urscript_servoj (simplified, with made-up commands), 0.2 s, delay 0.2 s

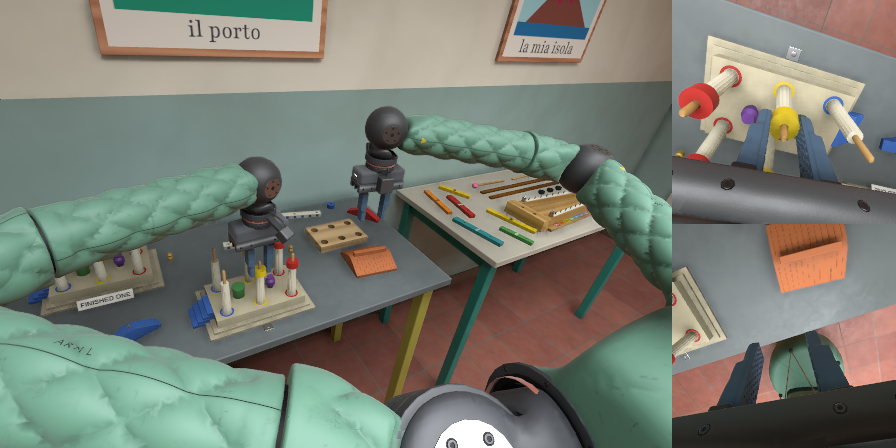R joints 96 18 -82 105 -83 97 -102, 657 124 211, 0 0 -100, 18 -98 0, 42. L joints 120 74 -117 128 97 -87 72, 579 389 132, 0 0 -100, -34 94 0, 26. Torso joints 470. Camera -58 411 651, 82 -23 -53, -21 -97 9
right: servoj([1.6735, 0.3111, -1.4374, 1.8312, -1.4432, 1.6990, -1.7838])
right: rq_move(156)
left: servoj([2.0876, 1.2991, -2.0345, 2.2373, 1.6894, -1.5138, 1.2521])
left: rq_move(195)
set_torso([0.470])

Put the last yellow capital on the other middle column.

right: servoj([1.6735, 0.3106, -1.4375, 1.8302, -1.4431, 1.6992, -1.7844])
left: servoj([2.0863, 1.2975, -2.0345, 2.2361, 1.6901, -1.5124, 1.2522])
left: rq_move(149)
